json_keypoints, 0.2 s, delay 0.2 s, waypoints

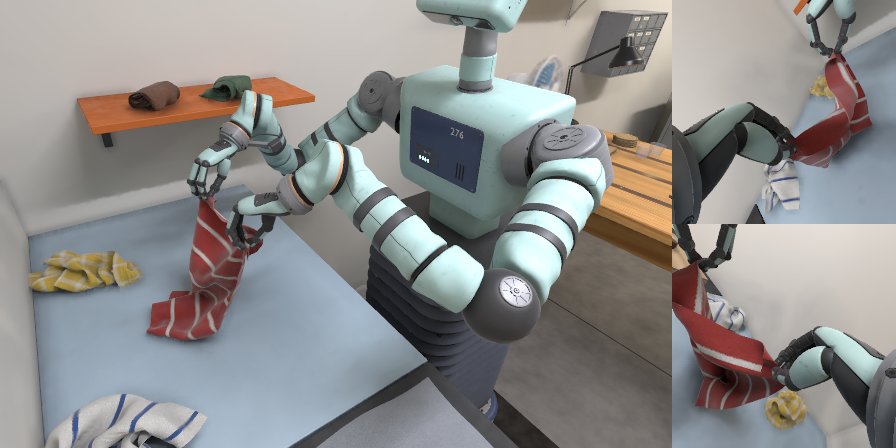R 527 -215 1023, 32 10 -94, 90 28 34, 0, tips 14 35 102, 18 48 104, 4 49 104. L 528 -21 1023, 22 -15 -96, -80 54 -27, 0, tips 13 -35 103, 18 -47 105, 3 -45 104. Base. Camera 729 511 1414, -49 -69 -53, -82 56 3
{"right": {"points": [488.6, -227.3, 1135.8, 518.3, -218.2, 1019.5, 536.6, -212.4, 1026.4], "thumb": [13.9, 35.1, 102.0], "index": [17.7, 47.6, 103.6], "middle": [3.5, 48.7, 104.1]}, "left": {"points": [500.9, -3.1, 1138.2, 519.7, -15.3, 1019.9, 535.6, -26.1, 1025.3], "thumb": [13.0, -35.1, 103.0], "index": [17.9, -46.7, 104.7], "middle": [3.2, -45.3, 104.2]}, "base": [0.0, 0.0, 0.000]}

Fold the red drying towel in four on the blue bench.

{"right": {"points": [515.7, -204.6, 1184.4, 543.1, -197.0, 1067.3, 561.3, -191.8, 1073.7], "thumb": [13.7, 38.0, 101.0], "index": [17.5, 45.0, 102.7], "middle": [3.6, 47.7, 103.7]}, "left": {"points": [523.2, 22.6, 1184.7, 544.2, 9.6, 1066.8, 560.1, -1.1, 1072.5], "thumb": [14.1, -42.4, 100.3], "index": [17.3, -39.7, 101.8], "middle": [3.4, -43.9, 103.6]}}
